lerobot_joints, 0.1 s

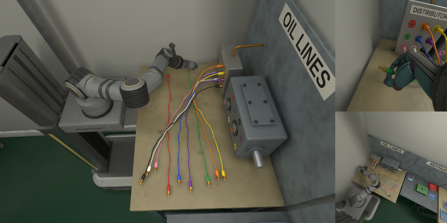R joints 33 76 75 114 47 -54 -48, 516 252 48, 14 54 -83, 95 -30 -3, 3, tips 14 27 90, 15 48 91, 5 37 55. Torso joints 570. Base. Camera 431 -516 810, -5 54 -84, 100 -1 -7
{"j1.pos": 32.8, "j2.pos": 75.7, "j3.pos": 75.2, "j4.pos": 114.1, "j5.pos": 47.5, "j6.pos": -53.9, "j7.pos": -47.7, "grip.pos": 3, "thumb_x.pos": 14.2, "thumb_y.pos": 27.0, "thumb_z.pos": 90.0, "index_x.pos": 15.4, "index_y.pos": 47.8, "index_z.pos": 91.3, "middle_x.pos": 5.3, "middle_y.pos": 36.6, "middle_z.pos": 54.7, "t1.pos": 570.3, "forward.pos": 0.0, "left.pos": 0.0, "turn_left.pos": 0.0}

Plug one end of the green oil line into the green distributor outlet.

{"j1.pos": 28.1, "j2.pos": 73.6, "j3.pos": 79.4, "j4.pos": 112.0, "j5.pos": 53.8, "j6.pos": -69.7, "j7.pos": -36.7, "grip.pos": 0, "thumb_x.pos": 15.2, "thumb_y.pos": 35.0, "thumb_z.pos": 87.0, "index_x.pos": 16.4, "index_y.pos": 40.8, "index_z.pos": 87.3, "middle_x.pos": 5.3, "middle_y.pos": 37.6, "middle_z.pos": 52.7, "t1.pos": 571.1, "forward.pos": 0.1, "left.pos": 0.0, "turn_left.pos": 0.0}
